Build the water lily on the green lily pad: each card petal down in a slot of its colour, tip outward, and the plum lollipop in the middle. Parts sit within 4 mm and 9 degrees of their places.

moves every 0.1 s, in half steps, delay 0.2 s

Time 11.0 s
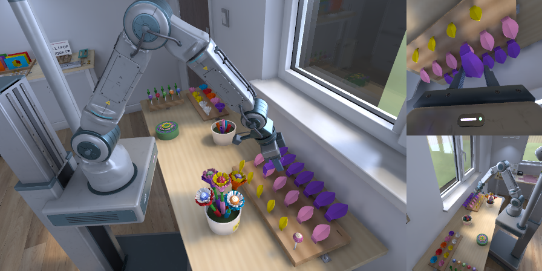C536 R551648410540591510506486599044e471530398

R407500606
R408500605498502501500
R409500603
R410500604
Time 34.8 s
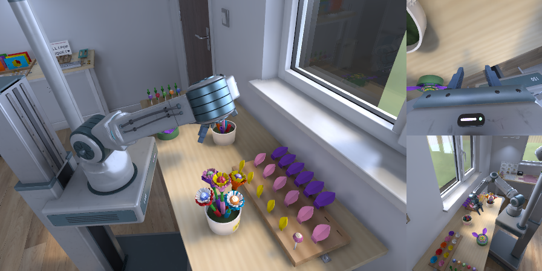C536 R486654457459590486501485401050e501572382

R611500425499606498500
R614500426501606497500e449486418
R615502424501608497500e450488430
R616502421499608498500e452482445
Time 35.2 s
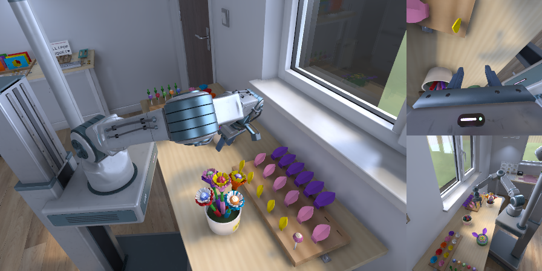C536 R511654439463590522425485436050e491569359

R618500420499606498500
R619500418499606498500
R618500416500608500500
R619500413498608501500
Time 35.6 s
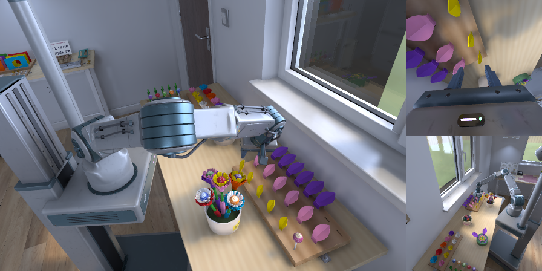C536 R536654423490590542401486507050e481565347

R619500411497608499500
R620504411497606499500
R620510411497606499500
R615520417497598499500e543496575
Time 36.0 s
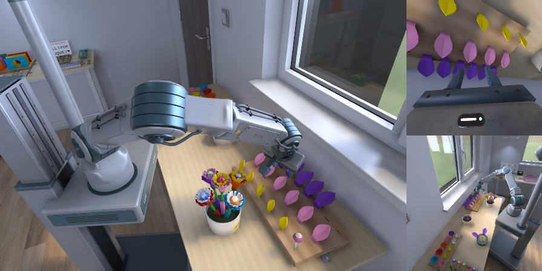C536 R557655407517591539428485568050e478558349

R603530431497584499500e552516574
R581540452498562501500e551530563
R557540475498538501500e542534547
R532536493497518499500e530530528
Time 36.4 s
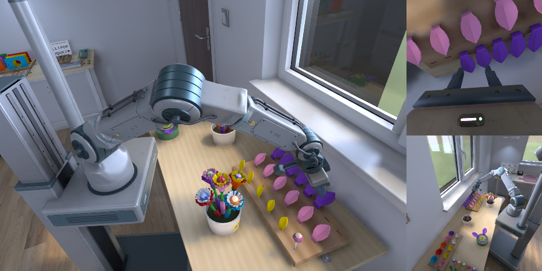C536 R583659388539591516494485599050e486557362

R516528502
R506518504
R502510504
R501504502
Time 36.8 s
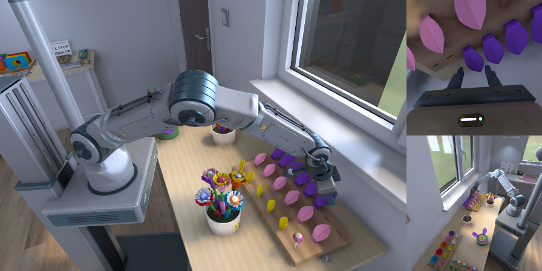C536 R590666386540591510506486599050e493563369

hold
hold
R499500503
hold
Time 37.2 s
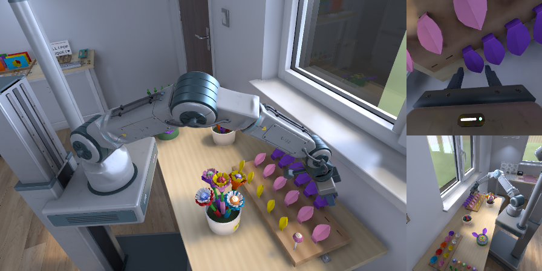C536 R590667386541591510506486599050e493564369

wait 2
R501502502
R503506503
R508512503
R510518502
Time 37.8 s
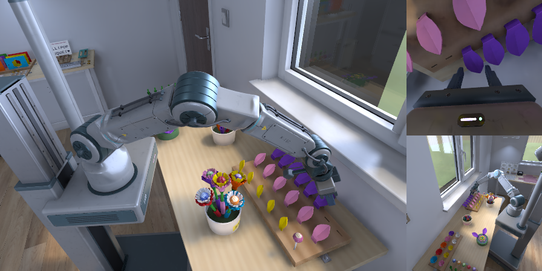C536 R590667386540591510506486599050e493564369

R510520502
R508520503
R505514502
hold
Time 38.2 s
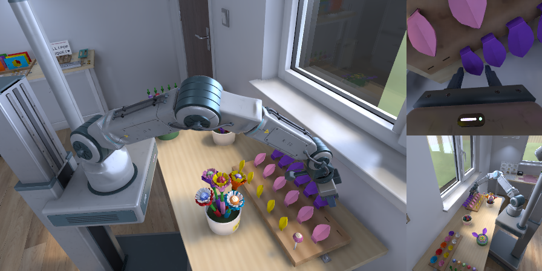C536 R592670387540591510506486599050e495568370

R502500499
hold
hold
hold
R500500500501500502494
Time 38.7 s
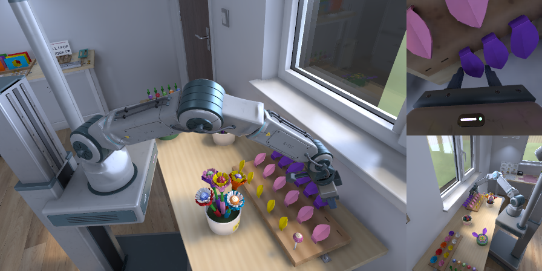C536 R592672387540591510506486599050e496569370

hold
hold
hold
hold
hold
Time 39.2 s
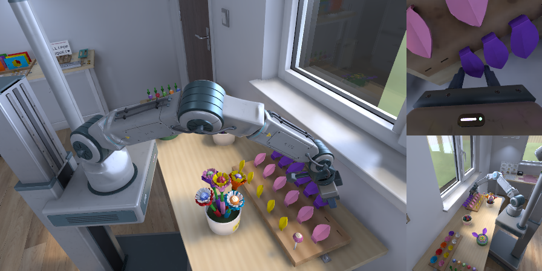C536 R593672387540591511506486599046e496570370

R498498501
R498494501
R500484500
R500472500
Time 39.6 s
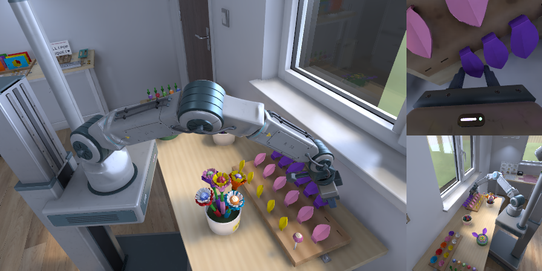C536 R592672387540591511506486599045e496570370

R491454500
R484454498
R488472498
R497494499
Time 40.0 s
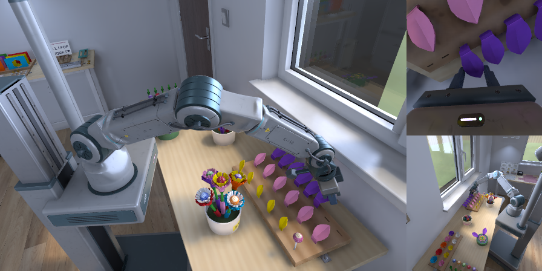C536 R592666387540591511506486599045e494566370

hold
hold
hold
hold
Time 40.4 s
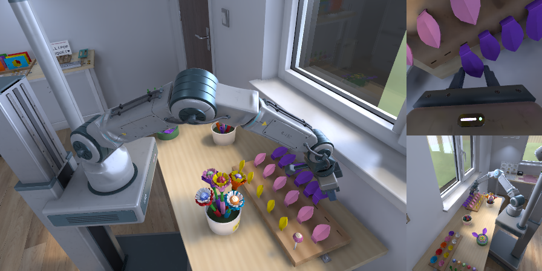C536 R590663387540591511506486599045e493563370

R498498501
R496492502
R489478509500502500500
R476466521500504500500
R453452542500508500500
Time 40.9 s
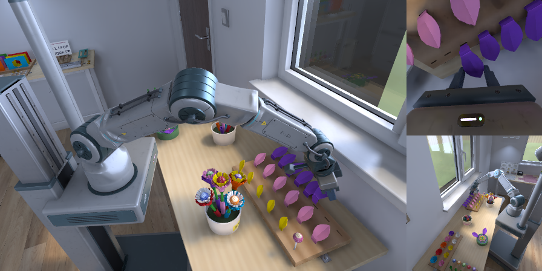C536 R590662387540591510506486599045e492562370

R429444562500514500500
R410446578500516500500
R401458589500518500500
R396476591499520503500
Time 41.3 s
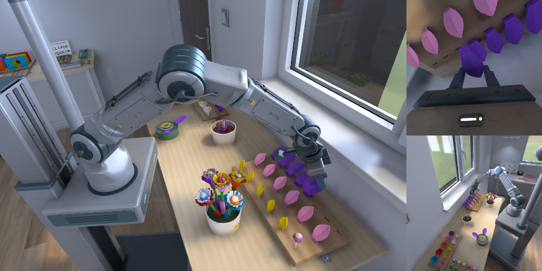C536 R581653395540591508512486598045e486549377

R396490593499520503500
R396498593501518502500
R396500591500518500500
R396500591500520500500
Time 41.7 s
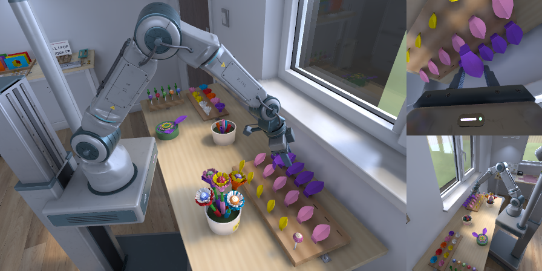C536 R560647414541591502525486596045e474533398

R396498593500520500500
R396500593499518503500
R396500593499518503500e423488584
R395502594500518500500e423492575
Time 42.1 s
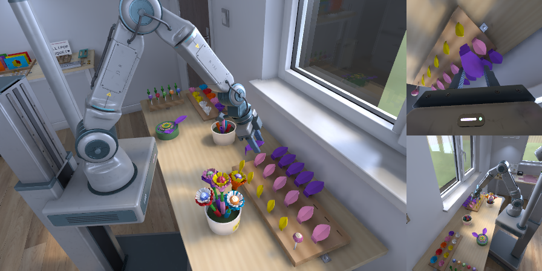C536 R541648430541591498536486592045e460526421

R395500594500518500500e422494567
R395500594500520500500e423498558
R395500596501520502500e428502549
R395502594501518502500e433504542
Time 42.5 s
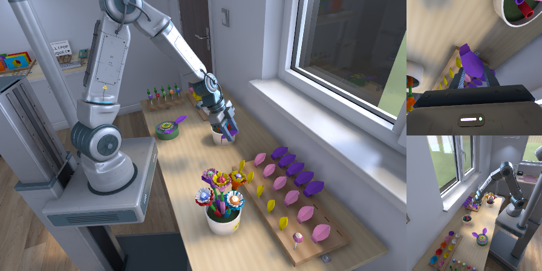C536 R519648449540591493548486587045e444524437

R395500594501518502500e438506538
R396502593498518501500e443510535
R396504593500518500500
R398514590500518500500
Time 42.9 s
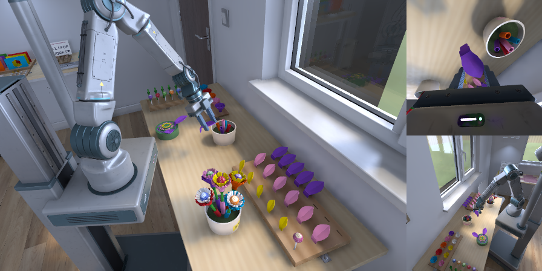C536 R494648470538592487561486578045e430524446

R399524588501518502500
R413538577501516502500
R431548563501512502500
R454550540500508500500
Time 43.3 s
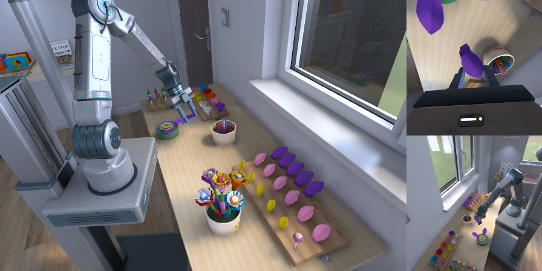C536 R473650489535592482571487570045e419529455

R475546522500504500500
R491534508
R498524501
R500514500
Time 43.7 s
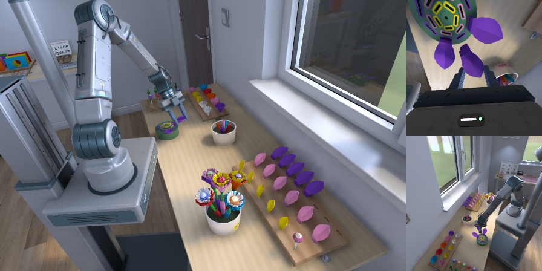C536 R462660499534592479575487565045e415537465

hold
hold
hold
R500500500
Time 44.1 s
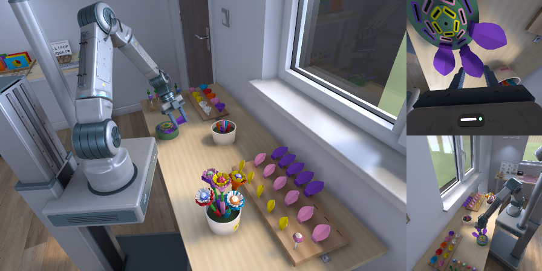C536 R462664499534592479575487565045e414539467

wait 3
R500500500503500501500
R497502499505500502500
R496502500505500502500
R496504500505500502500
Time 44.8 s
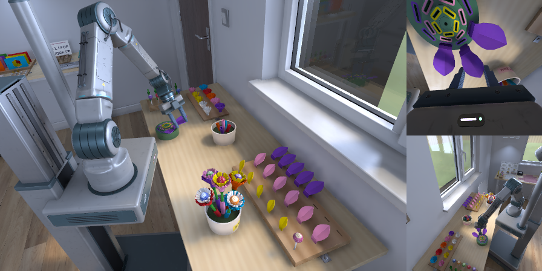C536 R462664499533592480575487565045e415539467

R496506502
R496506502
R496508502
R498508501
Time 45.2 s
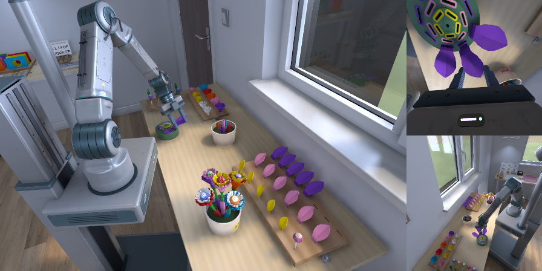C536 R461665499532593483575486564045e415538467

R498508501498500496500
R496506502498500494500
R496506502497500493500
R500506500497500493500
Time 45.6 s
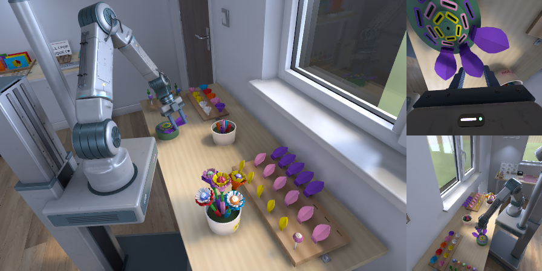C536 R461666499533593483575485564045e414539468

R500508500498500494500
R498506501498500496500
hold
hold
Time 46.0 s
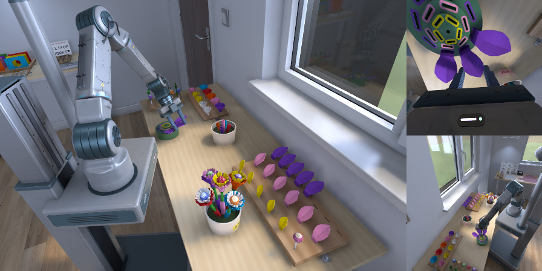C536 R460668500537591481575483564045e411542470

hold
R500500500500500500506
hold
hold
